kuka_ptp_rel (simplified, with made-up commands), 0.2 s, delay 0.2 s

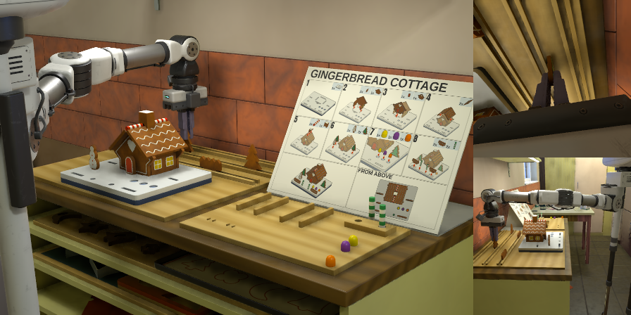R joints -32 99 96 44 79 92 -85, 919 123 915, 0 0 -100, 96 -29 0, 7. Torso joints 588. Base. Camera -602 -1051 1360, 80 54 -26, 55 -83 -2

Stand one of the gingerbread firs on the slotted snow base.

PTP_REL {A1 -3.62, A2 1.78, A3 -1.59, A4 5.74, A5 -0.62, A6 1.12, A7 9.62}
GRIP(0.0)
